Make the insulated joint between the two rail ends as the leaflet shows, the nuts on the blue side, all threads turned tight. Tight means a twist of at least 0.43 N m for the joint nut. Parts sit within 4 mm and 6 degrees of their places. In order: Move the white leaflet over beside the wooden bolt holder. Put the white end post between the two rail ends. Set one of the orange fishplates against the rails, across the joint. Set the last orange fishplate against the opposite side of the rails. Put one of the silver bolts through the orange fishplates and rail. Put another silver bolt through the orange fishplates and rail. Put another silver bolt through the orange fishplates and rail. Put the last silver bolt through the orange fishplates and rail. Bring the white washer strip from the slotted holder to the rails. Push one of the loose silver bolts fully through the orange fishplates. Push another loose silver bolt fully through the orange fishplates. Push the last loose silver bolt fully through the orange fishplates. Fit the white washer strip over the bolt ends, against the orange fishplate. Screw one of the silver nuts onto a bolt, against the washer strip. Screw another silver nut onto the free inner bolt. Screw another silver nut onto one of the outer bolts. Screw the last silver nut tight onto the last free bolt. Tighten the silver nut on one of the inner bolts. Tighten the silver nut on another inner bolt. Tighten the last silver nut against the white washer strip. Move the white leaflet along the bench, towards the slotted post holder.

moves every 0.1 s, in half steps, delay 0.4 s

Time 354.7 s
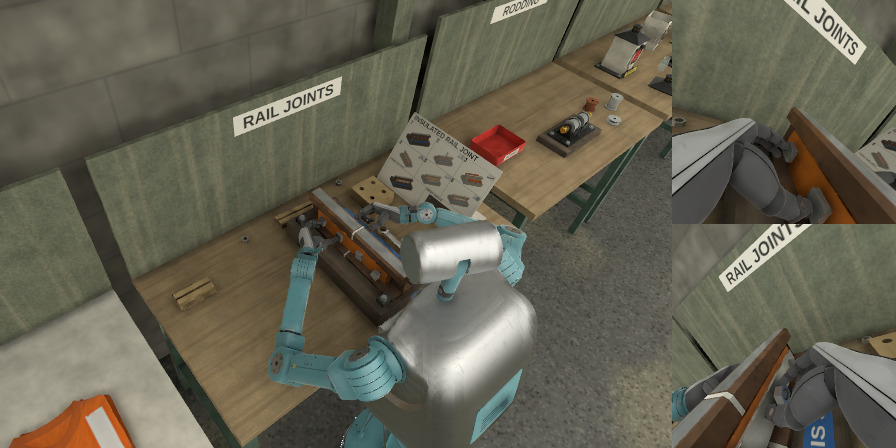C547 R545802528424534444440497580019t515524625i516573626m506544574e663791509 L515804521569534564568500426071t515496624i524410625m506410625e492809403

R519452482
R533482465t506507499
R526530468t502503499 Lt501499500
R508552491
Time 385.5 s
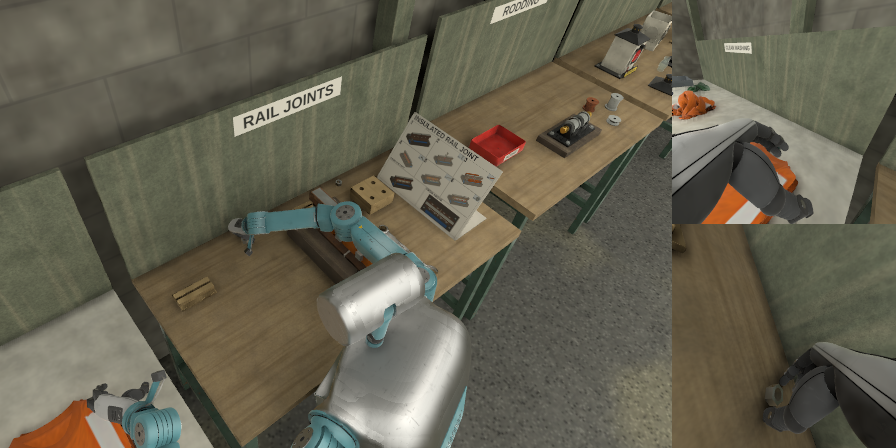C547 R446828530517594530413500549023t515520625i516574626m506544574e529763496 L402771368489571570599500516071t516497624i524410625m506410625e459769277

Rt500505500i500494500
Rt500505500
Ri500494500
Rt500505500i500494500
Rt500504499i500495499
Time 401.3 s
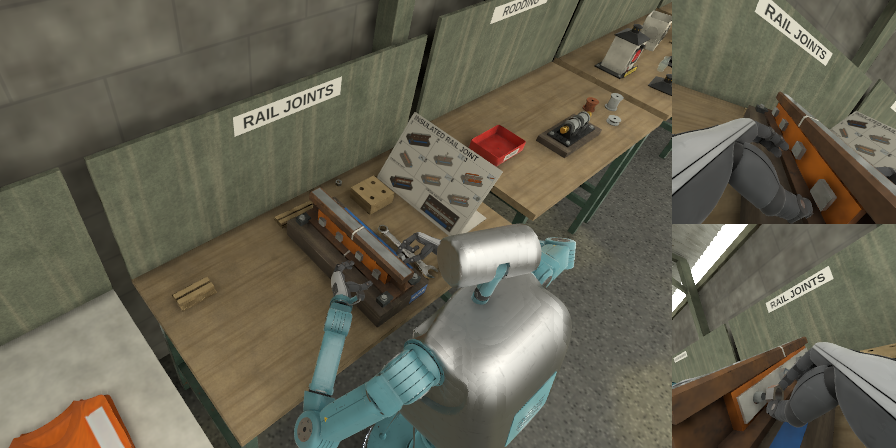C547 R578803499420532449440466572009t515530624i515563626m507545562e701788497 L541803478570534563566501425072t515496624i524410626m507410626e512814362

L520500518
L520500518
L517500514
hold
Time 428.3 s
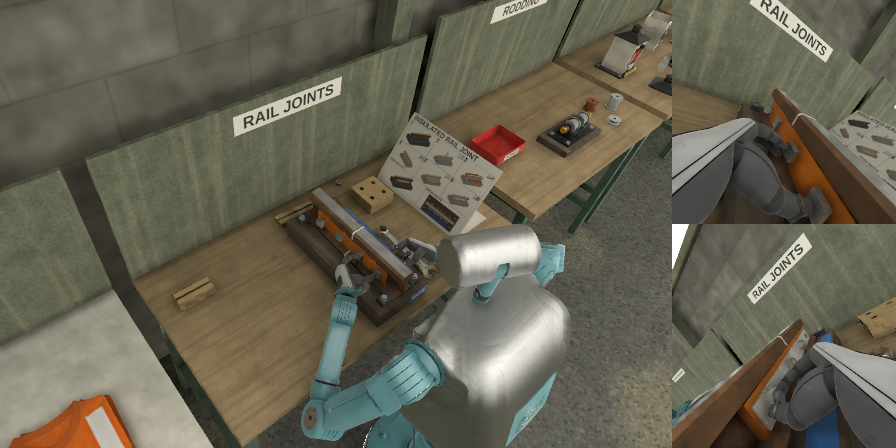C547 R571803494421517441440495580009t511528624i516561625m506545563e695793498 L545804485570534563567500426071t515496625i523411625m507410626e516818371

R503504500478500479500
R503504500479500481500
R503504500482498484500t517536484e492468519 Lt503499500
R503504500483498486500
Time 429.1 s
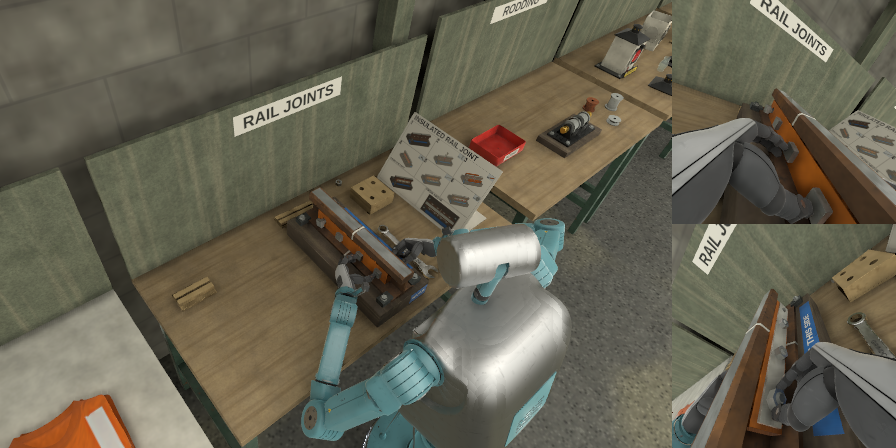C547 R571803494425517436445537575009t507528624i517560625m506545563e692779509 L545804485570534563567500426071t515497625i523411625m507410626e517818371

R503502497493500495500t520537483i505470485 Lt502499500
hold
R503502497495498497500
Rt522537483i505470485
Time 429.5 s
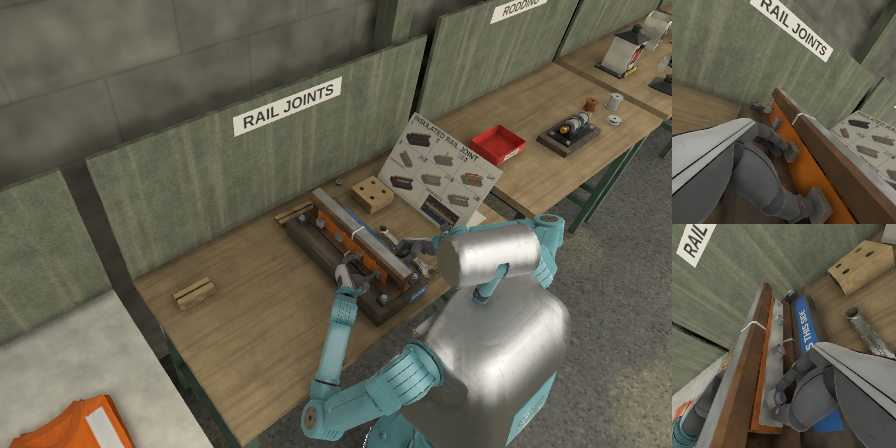C547 R571803494426518435447544573009t507528624i517560625m506545563e692777510 L545804485570534563567500426071t515497624i523411625m507410626e517818371

hold
hold
R500500500500500500500
Rt522538482i505471485
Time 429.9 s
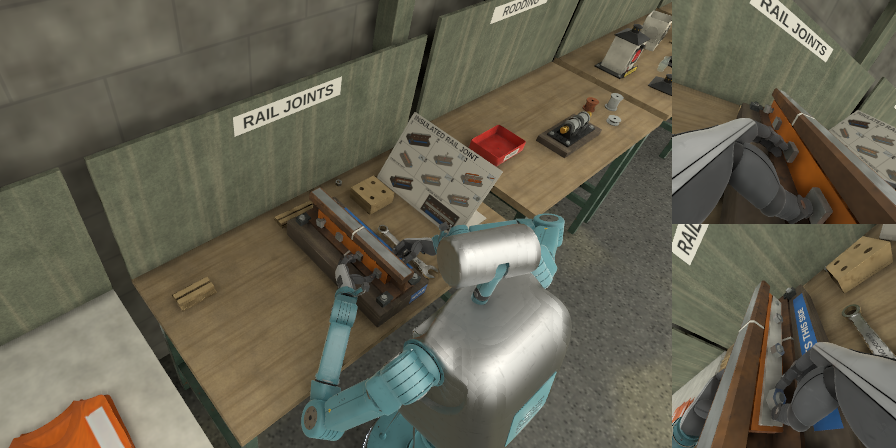C547 R571804494426517435448546572009t507528624i518560625m506545563e691777510 L545804485570534563567500426071t515497624i523411625m507410626e517818371

hold
Lt502499500
Rt514525493i502482493
Rt502504499i499497499
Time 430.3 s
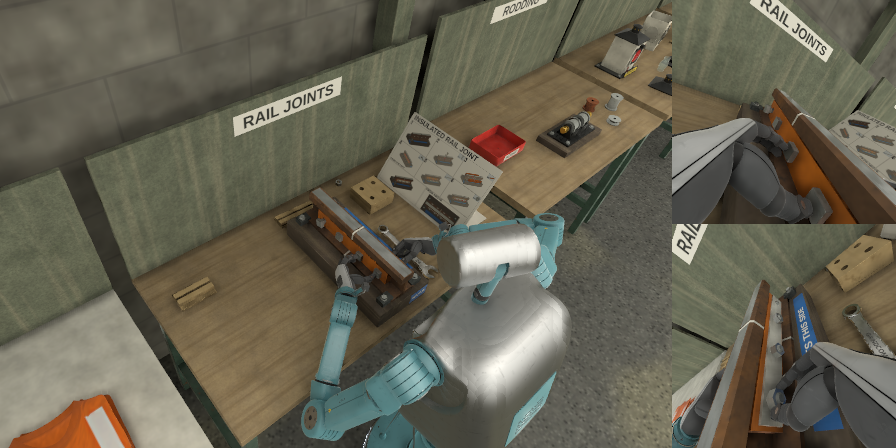C547 R571804494426518435447546572010t508527624i516560625m506545563e691777510 L545804485570534563567500426071t515497624i523411625m507410626e517818371

Rt500499500i500501500
Rt500499500i499502500
Rt502498500i500502500
Rt502498500i500502500
Rt504494500i500507500m500499503
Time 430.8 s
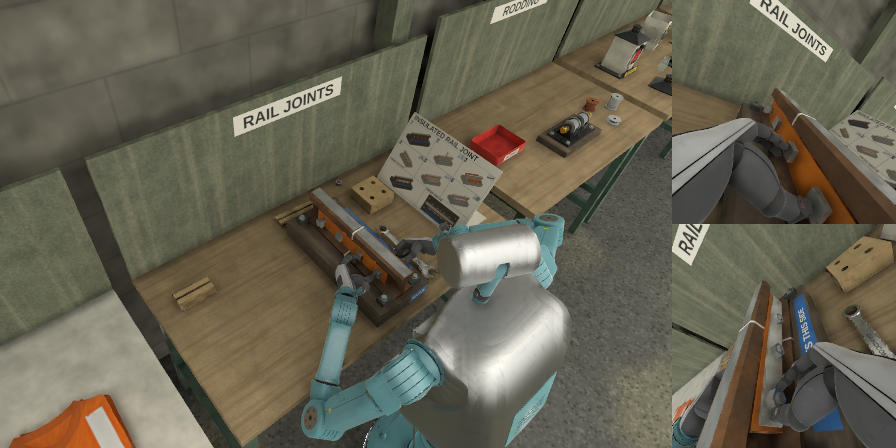C547 R571803494426517435447545572011t507526624i517560625m506545563e691777510 L545804485570534563567500426071t515497624i523411625m507410626e517818371

Rt506493500i499511500m500499506 Lt503498501
Rt507496500i499509500
Rt507498500i499504500m500500506
Rm500500506
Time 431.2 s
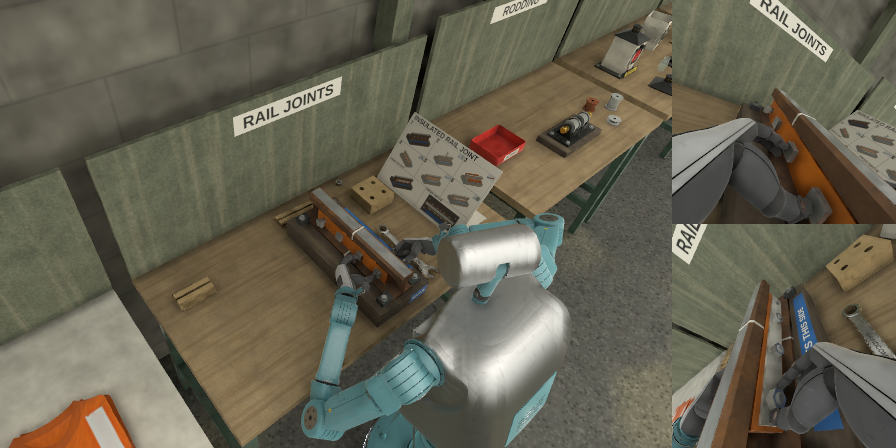C547 R571804494426517435448546572016t508524624i517564625m506545563e691777511 L545804485570534563567500426071t515497624i523411625m507410626e517818371

Rt505501501m500500505
Rt504501501
hold
Rt504502500m500500501 Lt503499500
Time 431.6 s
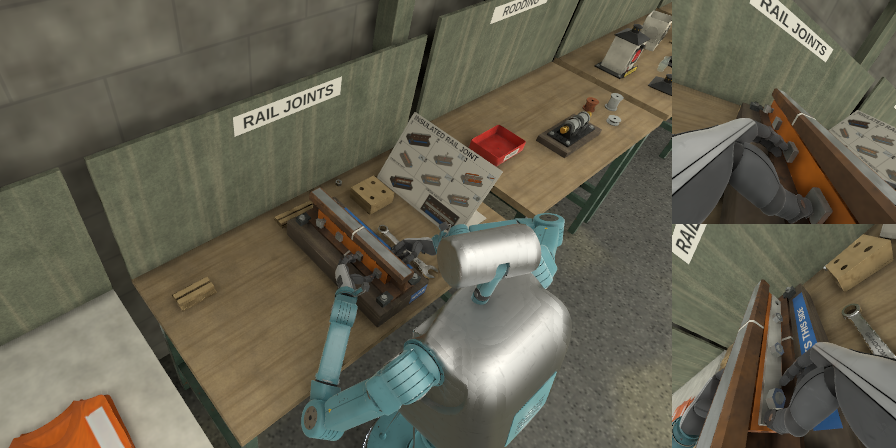C547 R571804494426517435448546571024t514519624i516573625m506544570e691777511 L545804485570534563567500426071t515496625i523411625m507410626e517818371

hold
R505498503t503501500i499501500 L496500495
R521494516499500498500i500501500 L475500479
R533486530t499500500 L451500463t500499500
R536476538503498497500t497499500 L436494457500494500500t498501500
R532462546510494497500 L423486460503488500500
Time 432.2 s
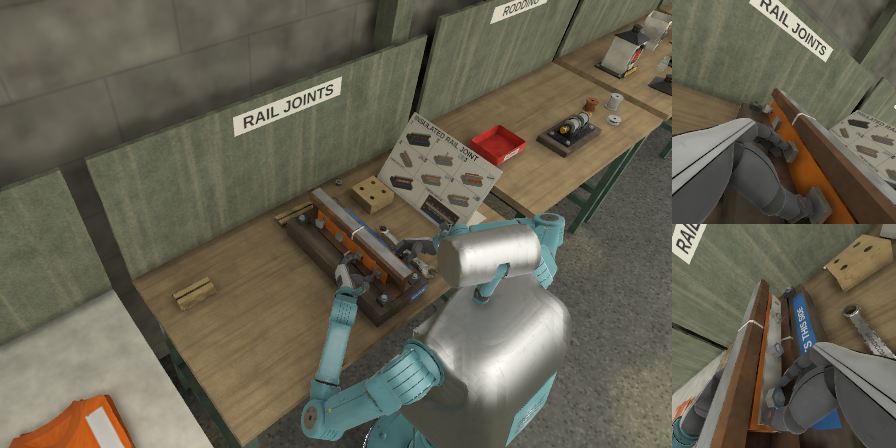C547 R571804494426517434447546571023t516520624i515573625m506543574e692776511 L545804485570534563567500426071t515496624i523411625m507410626e516818371

R526446554516490494500 L407476462504480499500t498501500
R517430556522486492500t499500500 L396468464504474499500
R510422559528480490500 L388464465504470499500
R505420566532478489500 L389462462506468498500
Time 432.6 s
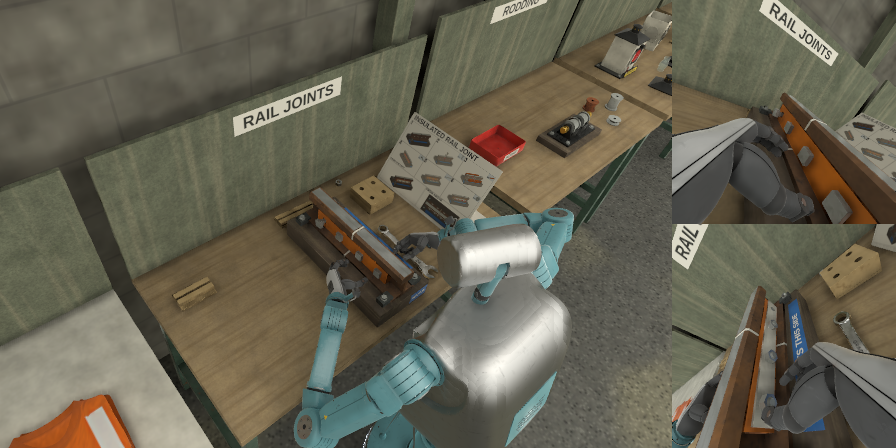C547 R577801499427518434447547571023t517521624i515574625m506543574e696768509 L536804479569534564568500427070t517495625i523411625m507410626e512813362

R500422572537476488500 L390466458506468498500e498478460
R498428577541474487500 L393468451504466499500e500478459
R496436581544472484500 L395472441503466497500e507482458
R496446583549472483500 L399478433503468497500
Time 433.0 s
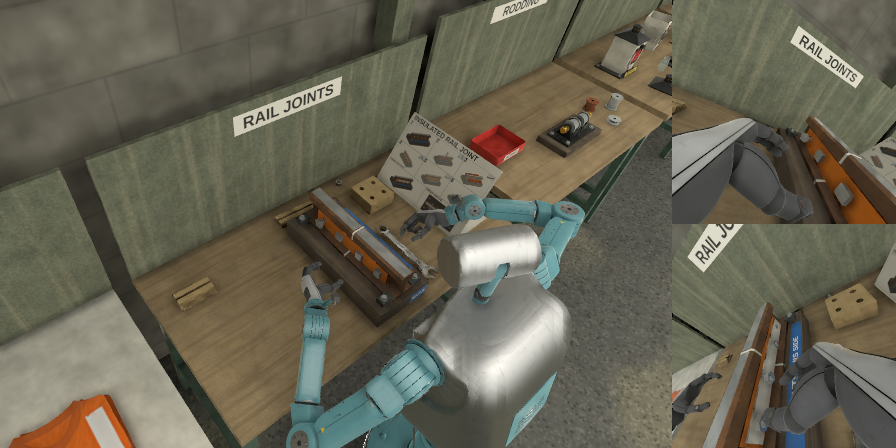C547 R582788511435533431443539572023t515520624i515574625m506543574e698762509 L514797472556532576580502440071t515496625i523411625m507410626e508807352

R494458585550472482500 L405482425503470497500
R495474579546474483500 L417488424503472497500
R496488565535480486500 L438492434500478497500
R497496544525486490500 L459496453499486498500
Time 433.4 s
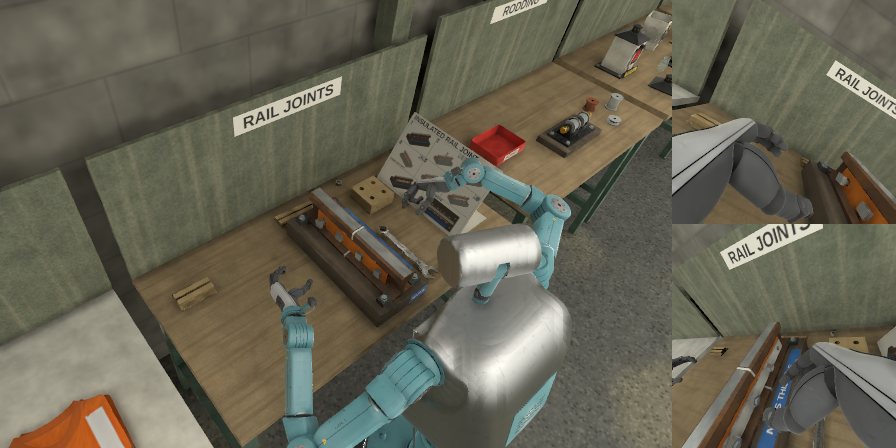C547 R582773528453559434432524570023t515520624i515574625m506543574e687763516 L490790462537528589592502461071t515496625i523411625m507410626e508802343

R499500521 L482498478500492500500
R499502506504498499500 L495500494
R501502502
hold
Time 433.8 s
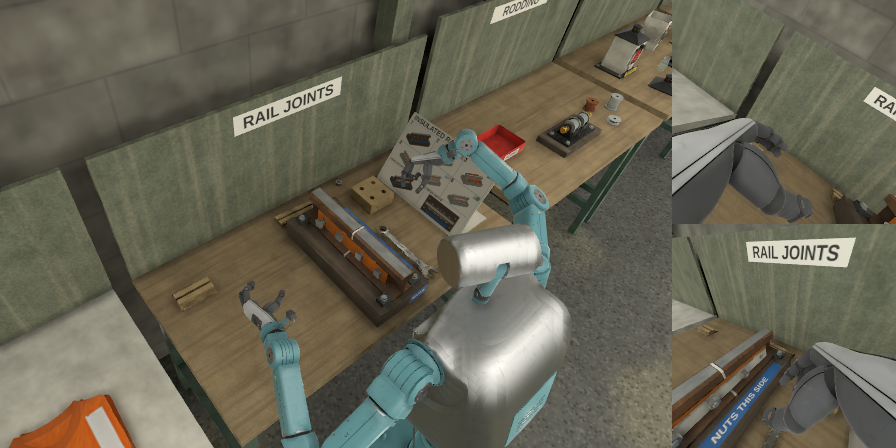C547 R582767544472581449422511561023t515520624i515574625m506543574e671760523 L472787447520526595598500480071t515496625i523411625m507410626e512799333

B501498503
B504491513
B509480530
B515469546
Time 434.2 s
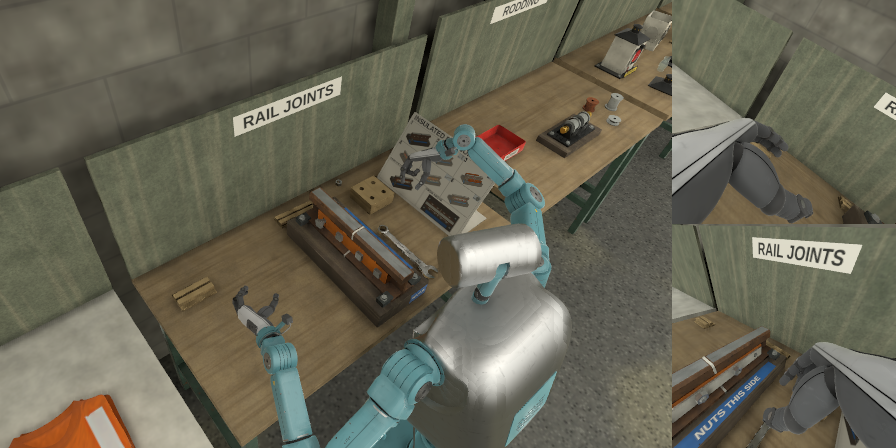C547 R583767547475585453420509559023t515520624i515574625m506543574e669759523 L469787444516526595599500483071t515496625i523411625m507410626e513799331

B519461557
B521458563
B522458563
B520461558
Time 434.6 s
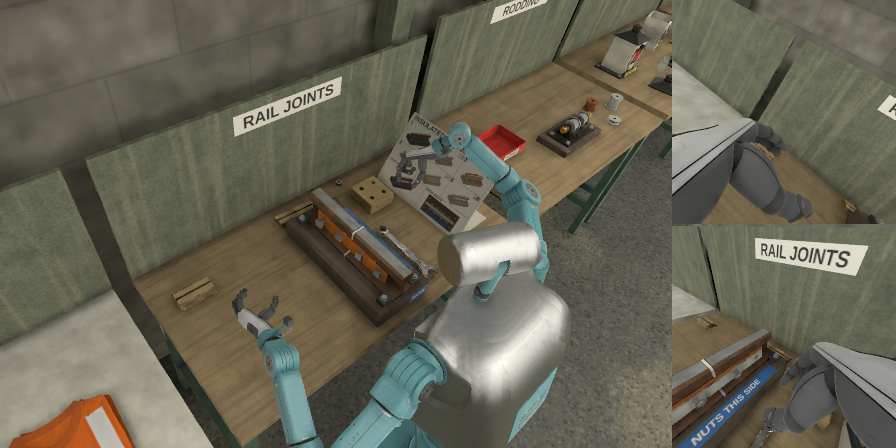C547 R578767549477585452418509556023t515520624i515574625m506543574e665759530 L469787441512526596599500487071t515496625i523411625m507410626e518799331

B516468548
B510478534
B505490516
hold
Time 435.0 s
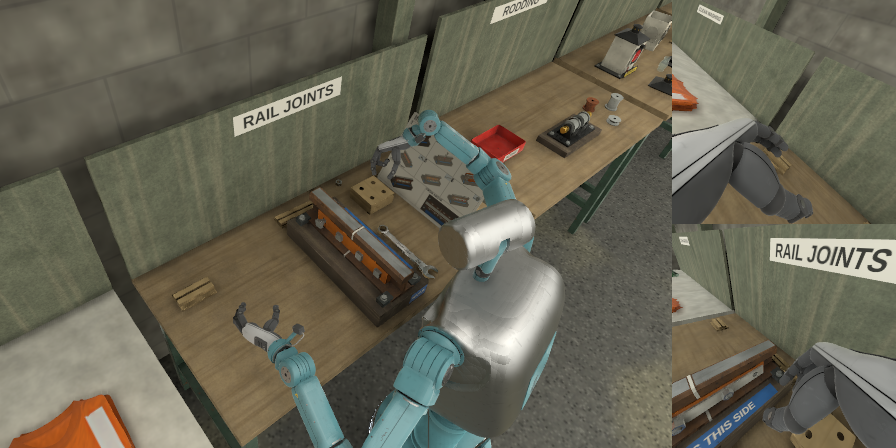C547 R557767558487585449409509540023t515520624i515574625m506543574e646759554 L470787432494526596600500506071t515496625i523411625m507410626e538799332

hold
hold
hold
hold
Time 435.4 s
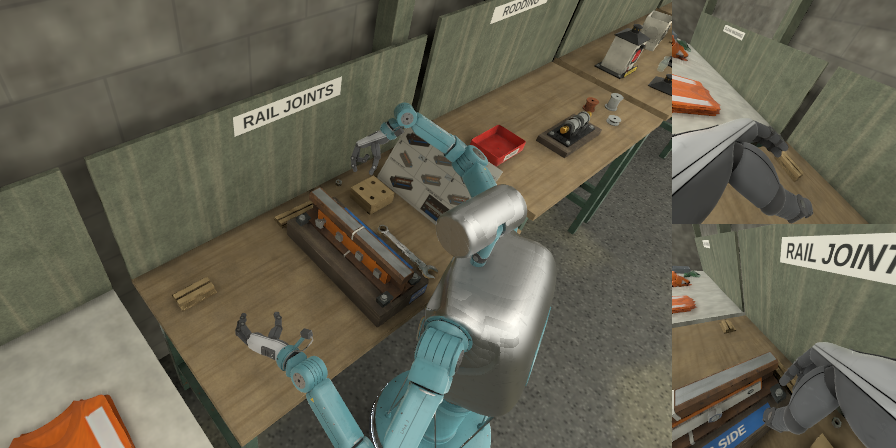C547 R544768561492585448405510529023t515520624i515574625m506543574e633759567 L471787426484526595599500517071t515496625i523411625m507410626e550799334

hold
R489502527518490500500
R477508557537482501500
R468520578547476500500
R466536588552472501500
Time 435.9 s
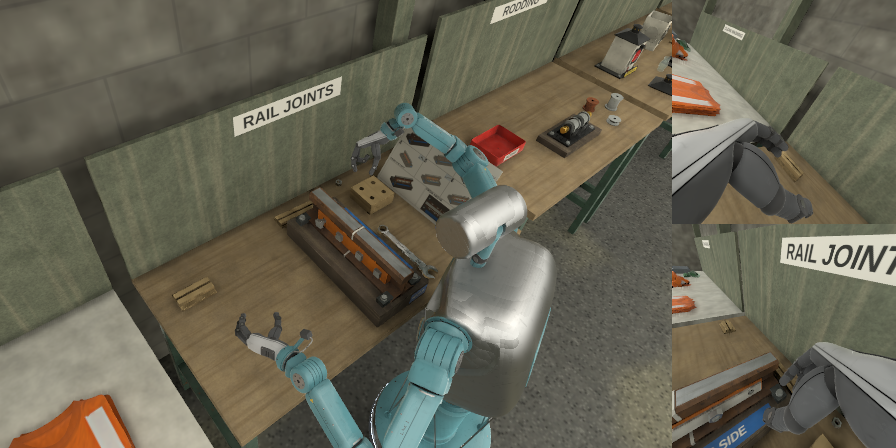C547 R544767560492585448405509530023t515520624i515574625m506543574e634759566 L471787426484526595599500517071t515496625i523411625m507410626e550799334

R467550589554472500500
R470560587552476501500
R474570581548478502500
R477580576544480503500
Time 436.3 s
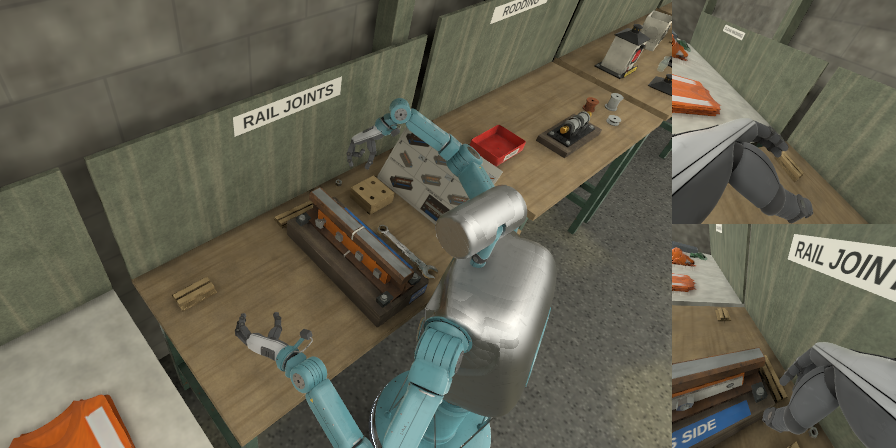C547 R540770571497594466402504520023t515520624i515574625m506543574e627757566 L471787426484526595599500517071t515496625i523411625m507410626e550799334

R479590569538482502500
R481594562535484502500
R485598554530488502500e491534492
R487600544523490502500e490534490
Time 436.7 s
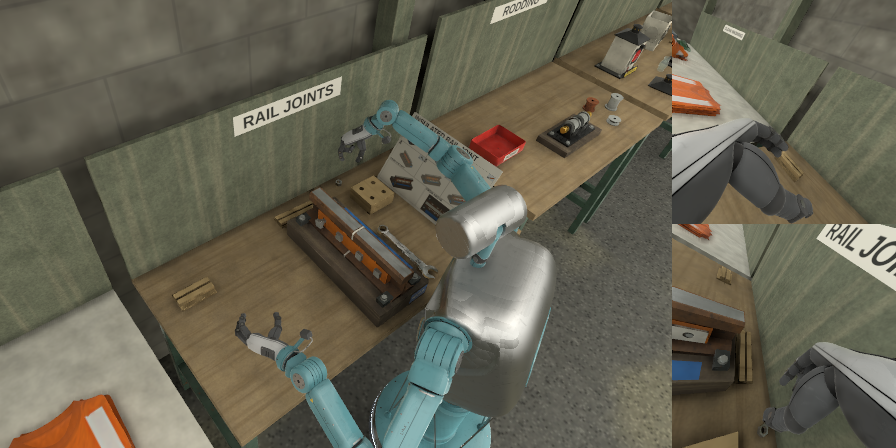C547 R534782591500600502400500502023t515520624i515574625m506543574e619758564 L471787426484526595599500517071t515496625i523411625m507410626e550799334

R492586528515494503500
R496564514
R498532504504500502500
R500510500
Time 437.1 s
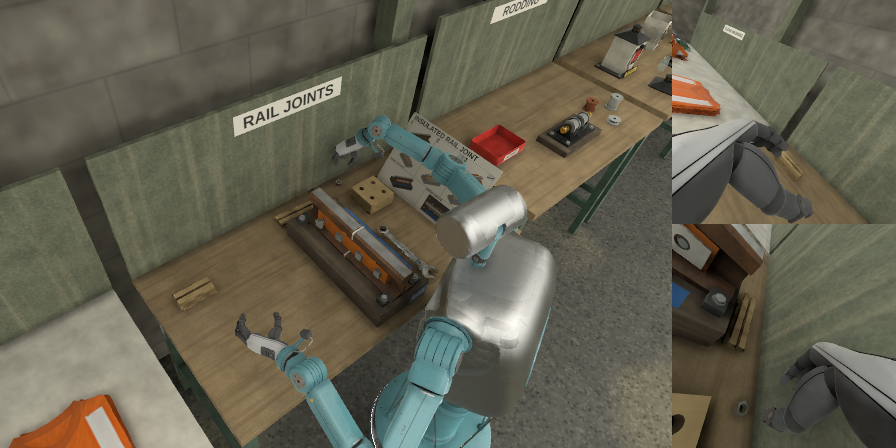C547 R530802605498596527400500490023t515520624i515574625m506543574e616765562 L471787426484526595599500517071t515496625i523411625m507410626e550799334

hold
R500500500
R500502500500502500500
R497514500499514498500
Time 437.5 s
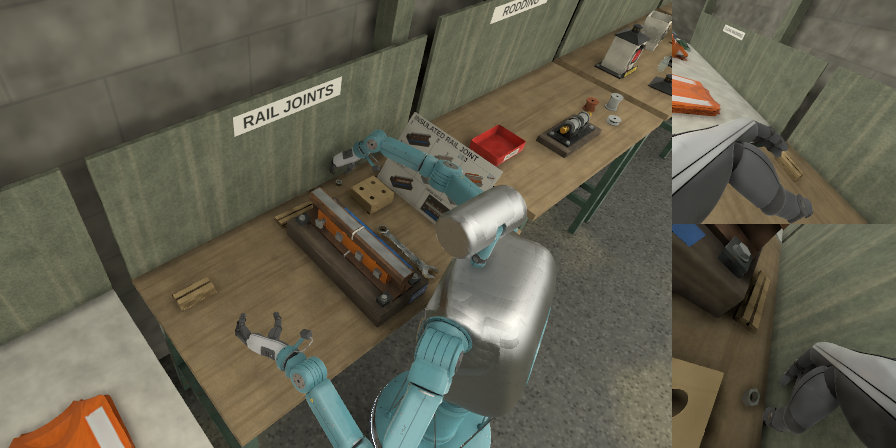C547 R529815610496594534401500488023t515520624i515574625m506543574e614770561 L471787426484526595599500517071t515496625i523411625m507410626e550799334

R496528501499526498500
R494534499500530500500
R497534500501526502500
R498530501501516502500
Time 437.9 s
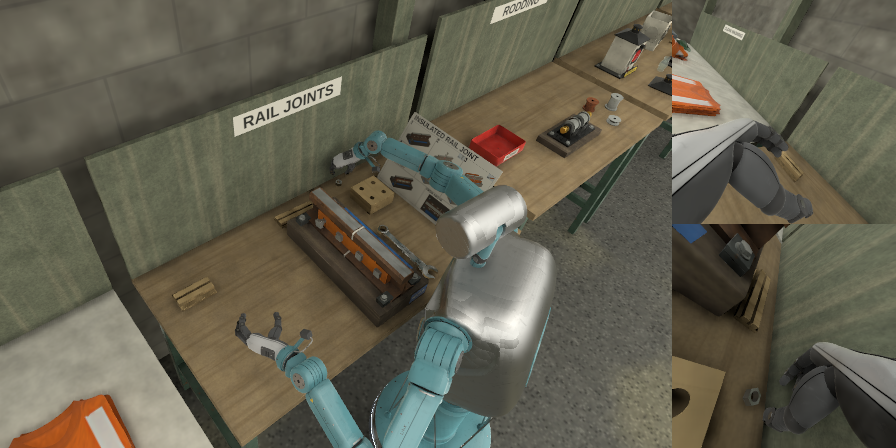C547 R529816610496594534401500488023t515520624i515574625m506543574e615771561 L471787426484526595599500517071t515496625i523411625m507410626e550799334

R498528501500508500500
R500524500500504500500
R500522500
R500512500
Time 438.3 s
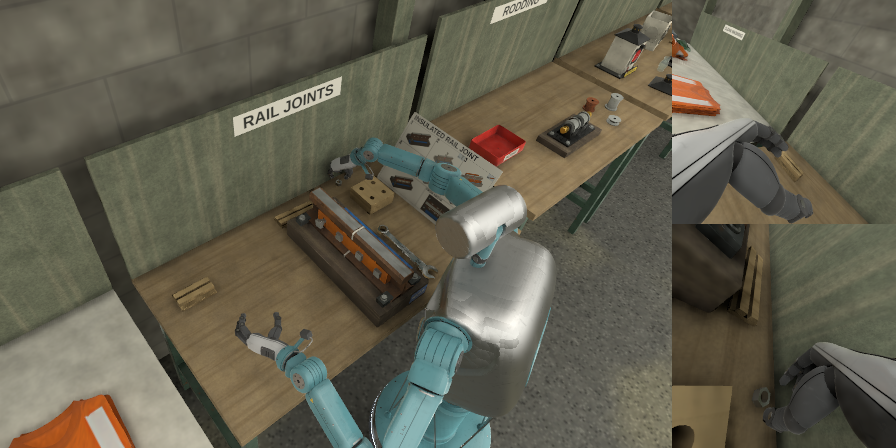C547 R529822610503594534400500507023t515520624i515574625m506543574e614773560 L471787426484526595599500517071t515496625i523411625m507410626e550799334

hold
hold
hold
hold
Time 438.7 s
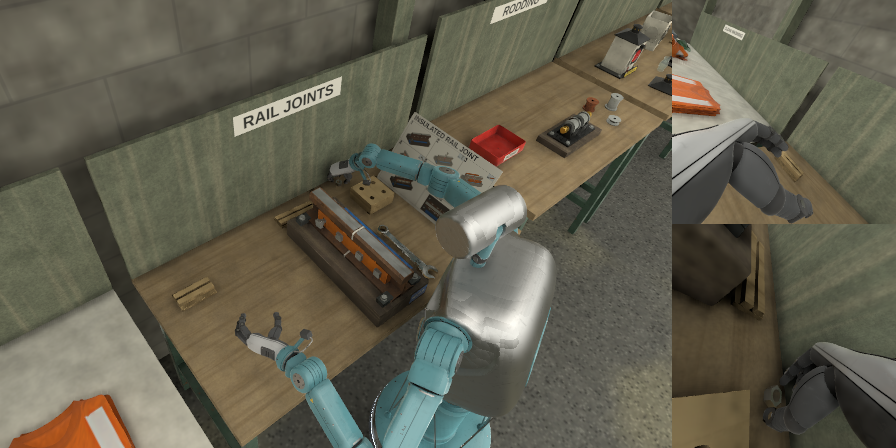C547 R529828610504594534401500511023t515520624i515574625m506543574e614775559 L471787426484526595599500517071t515496625i523411625m507410626e550799334

Rt500503500i500498500
Rt500505500i500496500
Ri500496500
Rt500504500i500496500
Rt500504500i500496500
Rt500504500i500496500
Rt500504500i500496500
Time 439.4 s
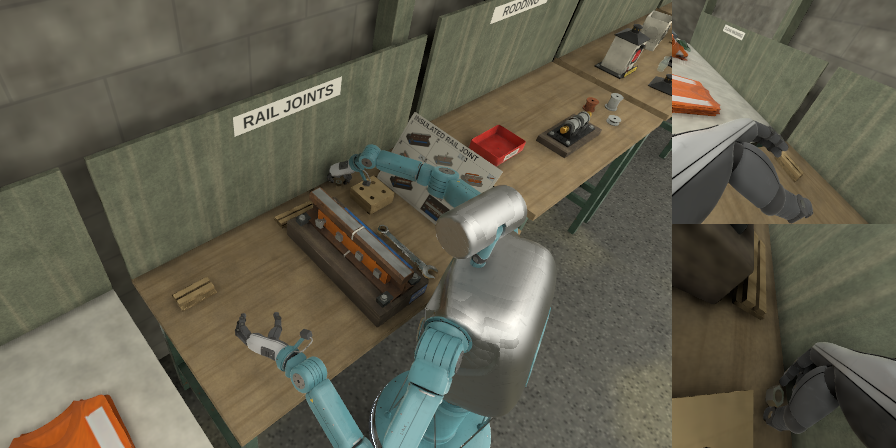C547 R529828610504594534401500511020t515522624i516572625m506543574e613776559 L471787426484526595599500517071t515496625i523411625m507410626e550799334

Rt500504500i500495500
Rt500504500i500495500
Rt500502499i500498499
Rt501508498i501492498m500500498
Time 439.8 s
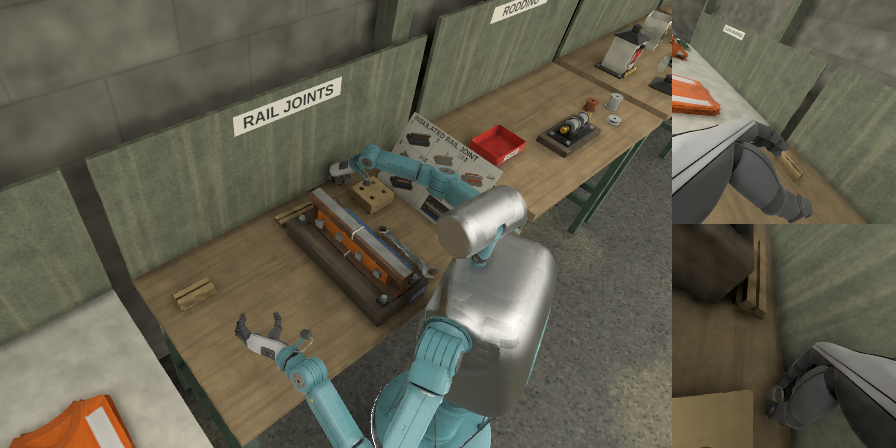C547 R529828610504594534401500511012t515528624i516567625m506543574e613776559 L471787426484526595599500517071t515496625i523411625m507410626e550799334

Rt501514496i502487496m500500497
Rt501515495i502486495
Rt501516495i502485495m500500497
Rm500500497
Rm500500497
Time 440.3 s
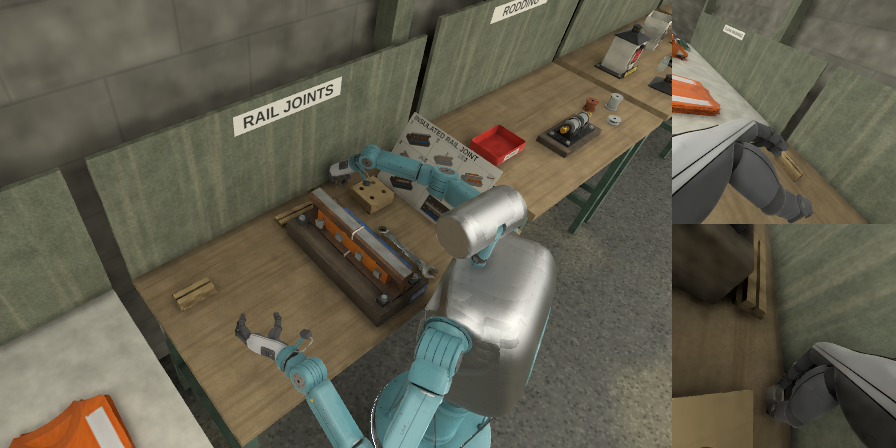C547 R529828610504594534401500511009t516530624i516565625m506544573e613776559 L471787426484526595599500517071t515496625i523411625m507410626e550799334

Rm500500497
R500498500
R500482500m500500497
R499464498
R496452493496500501500m500500497
R492452484491500505500
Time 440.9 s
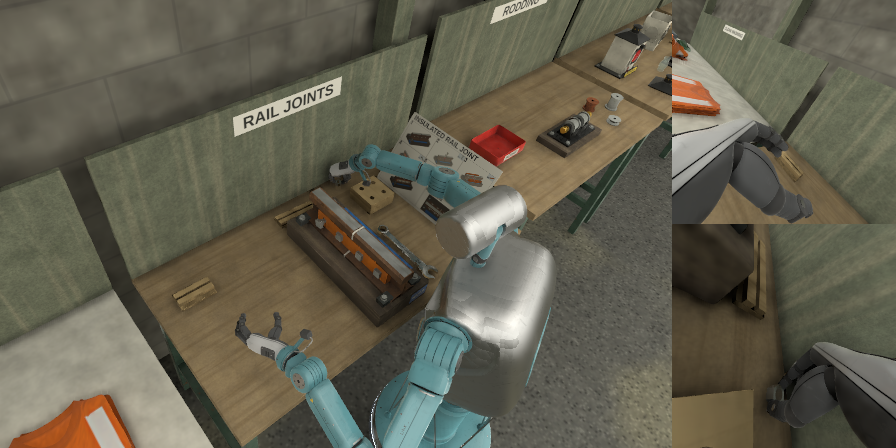C547 R529828610504594534401500511008t515531624i516564625m507544568e613776559 L471787426484526595599500517071t515496625i523411625m507410626e550799334

R483450470482500510500
R476450455473500514500m500501498
R469450437464500519500
R462450425455500524500e501494502
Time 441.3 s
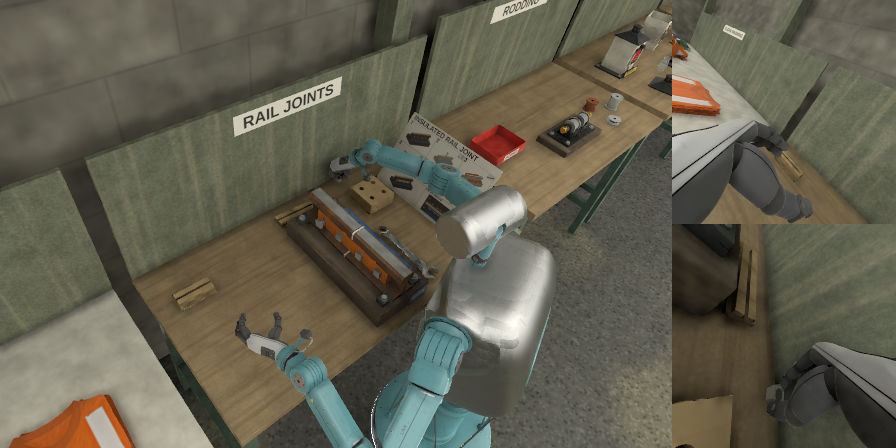C547 R528820609503595532401499511008t515531624i516564625m507544565e614773560 L471787426484526595599500517071t515496625i523411625m507410626e550799334

R458454418446502529500
R460460416442502530500
R466472427449500526500
R474484446461500522500
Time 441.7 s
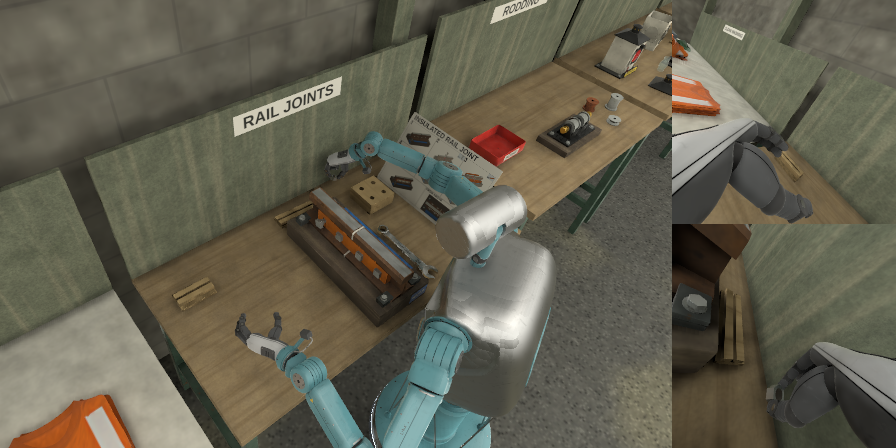C547 R522810597491599511401490513009t515531624i516564625m507545563e614771560 L471787426484526595599500517071t515496625i523411625m507410626e550799334

R486494470479500512500
R495498491493500504500
R500498500
hold
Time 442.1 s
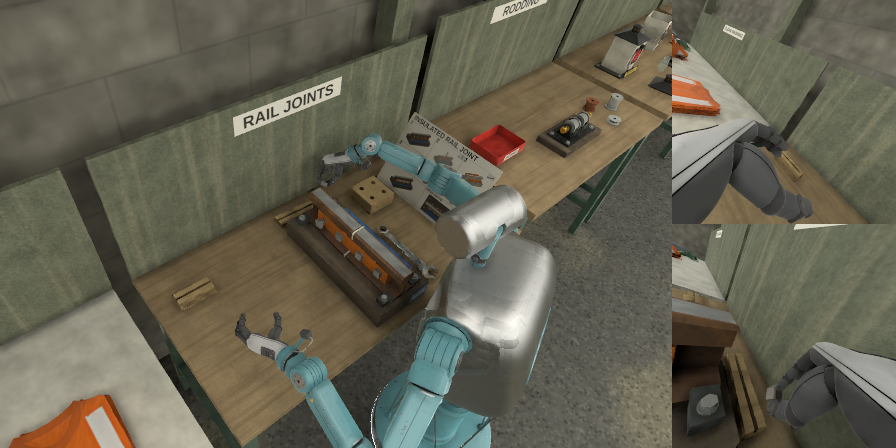C547 R513802580471593475405476520009t515531624i516564625m507545563e614774560 L471787426484526595599500517071t515496625i523411625m507410626e550799334

B500501499
B497507490
B493518475
B488530458
B485539445
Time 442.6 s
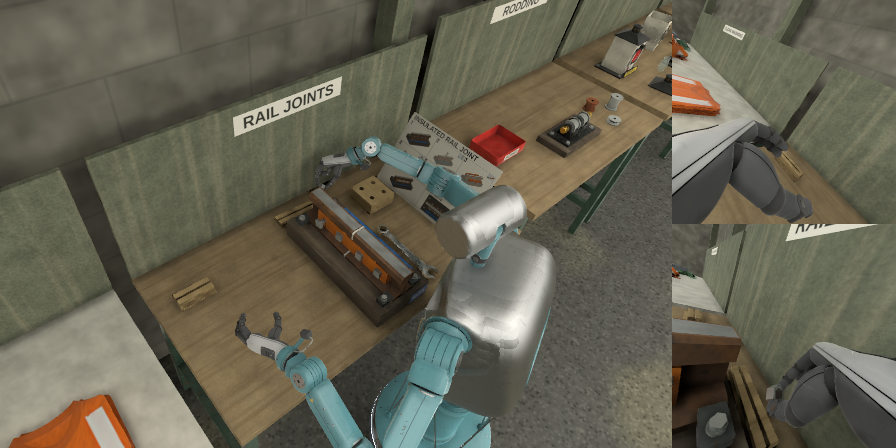C547 R512801577468590469406474522009t515531624i516564625m507545563e614776559 L471787426484526595599500517071t515496625i523411625m507410626e550799334

B483544438
B483545437
B484542440
B487535449
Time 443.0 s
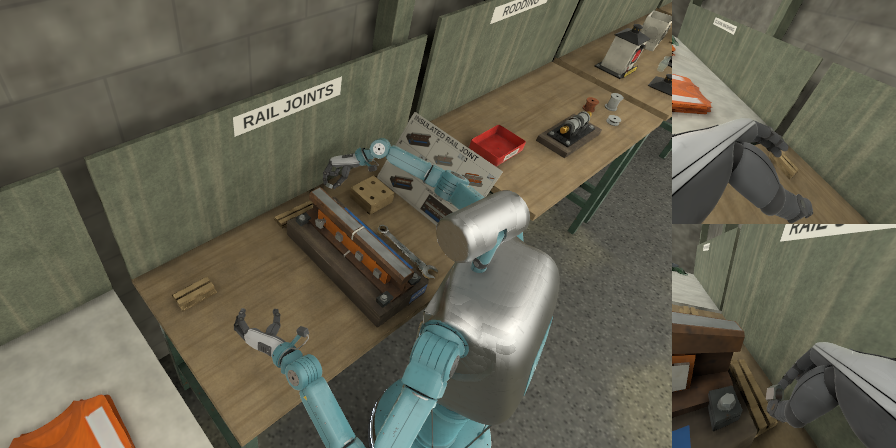C547 R522802578466590472408474528009t515531624i516564625m507545563e623776552 L470787430491526596600500509071t515496625i523411625m507410626e542799332

B491526463
B495514480
hold
hold
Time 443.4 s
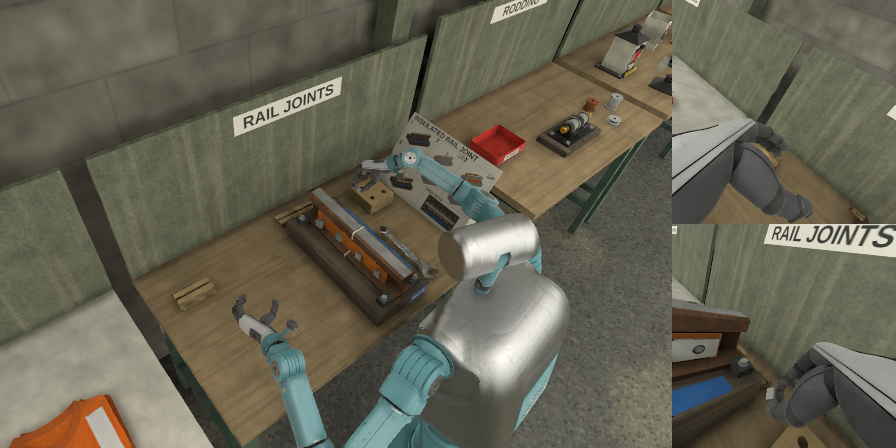C547 R548801575461590479415474545009t515531624i516564625m507545563e642776531 L469787440509526596600500490071t515496625i523411625m507410626e521799330

hold
hold
hold
R500500500
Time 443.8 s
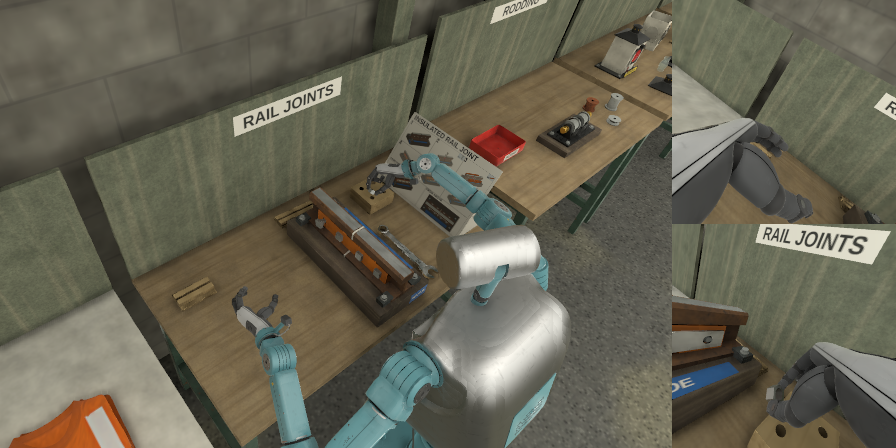C547 R558801573460590482418474552009t515531624i516564625m507545563e649776522 L469787444516526595599500483071t515496625i523411625m507410626e512799331

hold
hold
R494498492494500505500 L510506531498508501500t500495500i501507501m500505500
R484496484487500513500 L519514564498518501500t500490500i501513501m500511500
R478496479484502518500 L524520589498526501500t500489500i500513501m500512500
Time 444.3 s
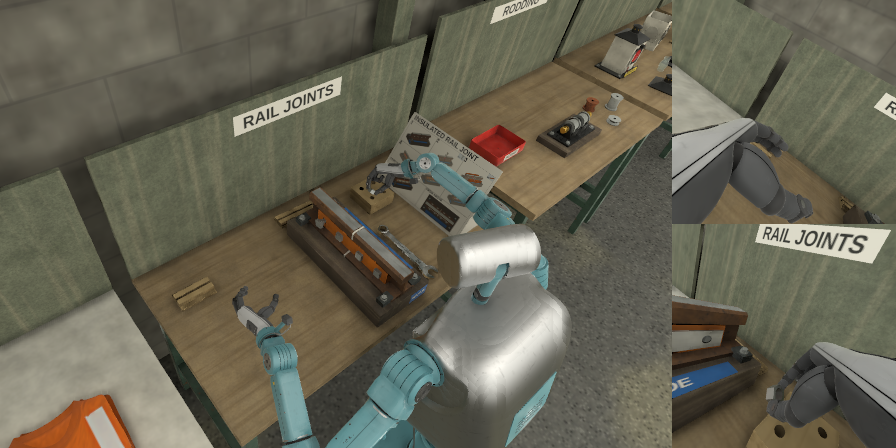C547 R557802574460590482418474551009t515531624i516564625m507545563e648776523 L469787444516526595599500483071t515496625i523411625m507410626e513799331

R474496475479502522500 L527524602496528501500t500489500i500505500m500511500
R473496470476502525500 L530524610496530501500t500497500i500503500m500505500
R473498470475502526500 L532524611497530503500t500497500m500503500
R473500470475502526500 L532526611497530503500t500501500
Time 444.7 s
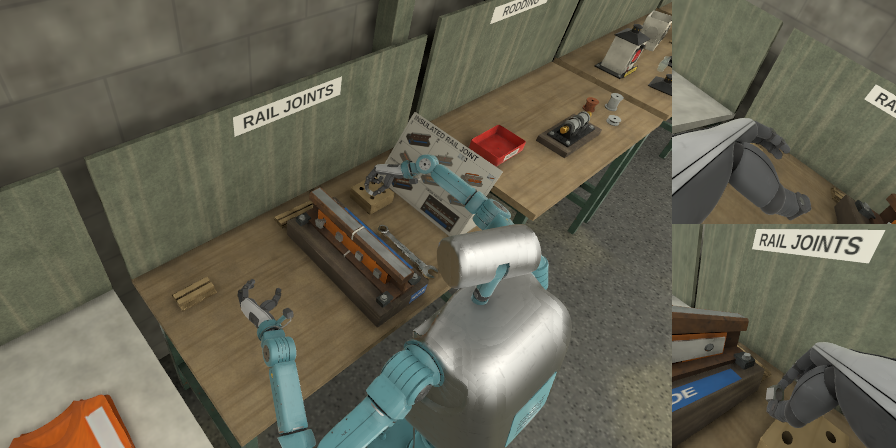C547 R555801571455586477420472553009t515531624i516564625m507545563e648777522 L472789453524527593597501475057t515490625i524419626m507417626e509799335

R472500469476502525500 L533524613496530501500t500495499i499504499m499504499
R472504469476502525500 L533524613496530501500t500498500i500501500m499500500
R472506469476502527500 L535524611497528503500
R472510469476502527500 L537524612497528503500m500498500
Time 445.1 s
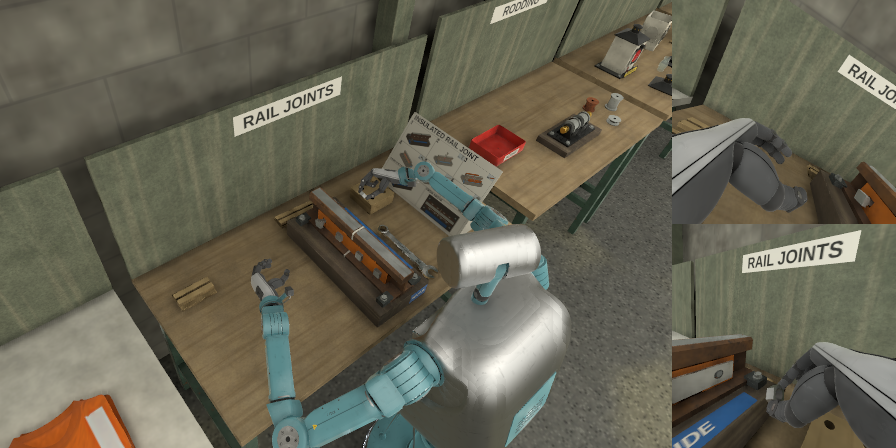C547 R549800565440571464426468560009t515531624i516564625m507545563e648783520 L479794475543530585589501454045t515484625i524424626m507424626e500798352

R472514469476502525500 L542522611496528501500i500499500
R474516472480502519500 L549518607497524500500
R477516475484502516500 L553516599498520501500
R481516480489500512500 L549512576498512501500
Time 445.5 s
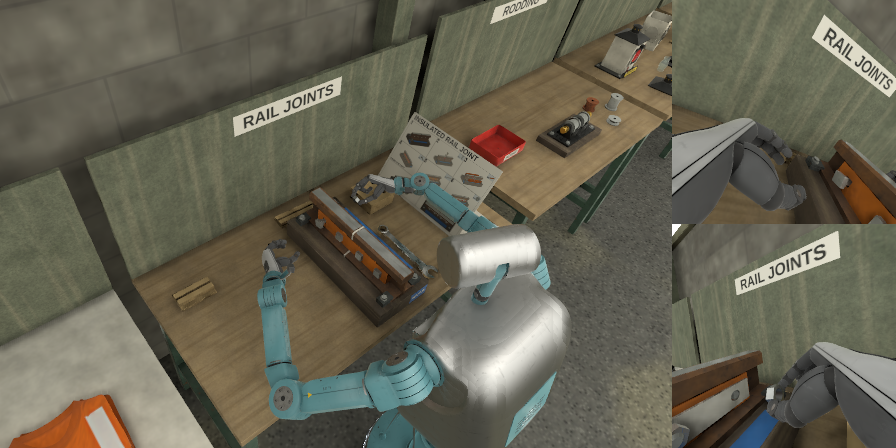C547 R542800558427551454434465566009t515531624i516564625m507545563e646791517 L487799498560532573577501436042t515482624i524425626m506425625e496797375

R486514486 L540506552498506501500
L522502526
R499500498
L500500500
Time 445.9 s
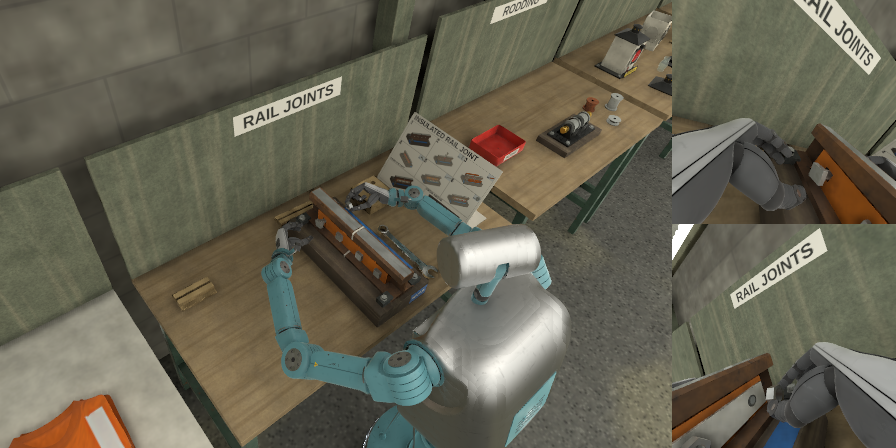C547 R536802552421534450439466572009t515531624i516564625m507545563e642799511 L498803519572534561565500424042t515482625i524425626m506424625e502796401

hold
R500500500
hold
L504500505491500492500
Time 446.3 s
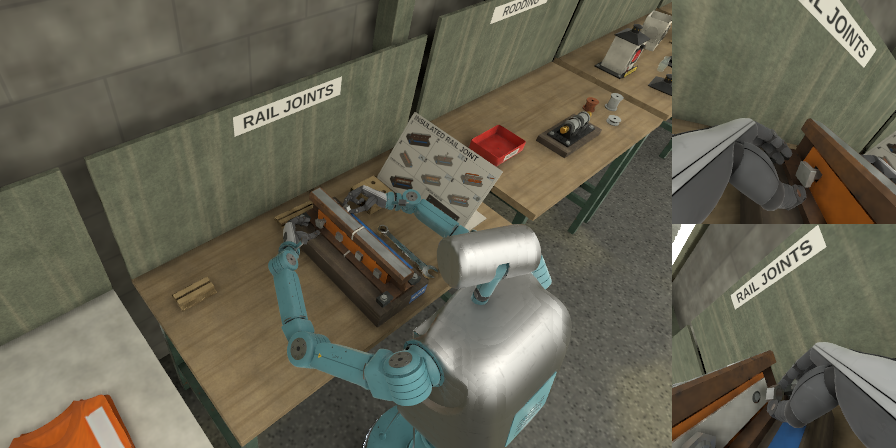C547 R535803551420532449440466572009t515531624i516564625m507545563e640801510 L503803524572534560564500423042t515482625i524425626m506424625e505795408

L509502511475500479500
L514500517470500473500
L515500519473500476500
L517502517483500486500
L517500517492500494500
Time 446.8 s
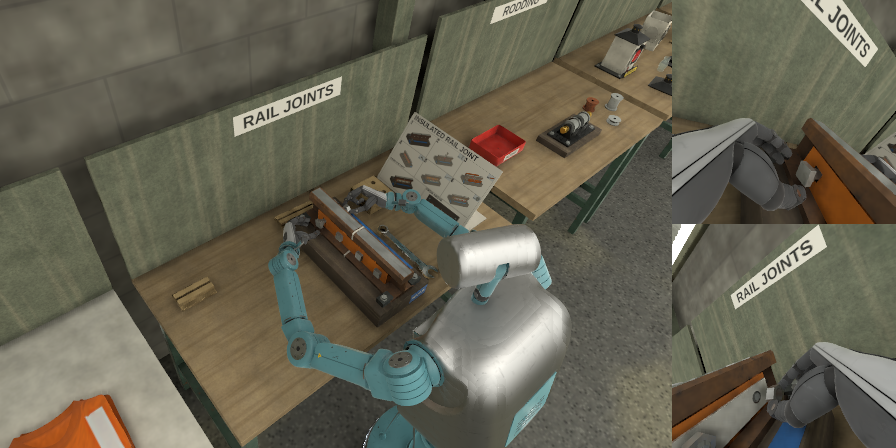C547 R535803550420532449440466572009t515531624i516564625m507545563e640801510 L503803524573534559564497423042t515482625i524425626m506424625e505795408

L515500511
L508500506
hold
L500500500
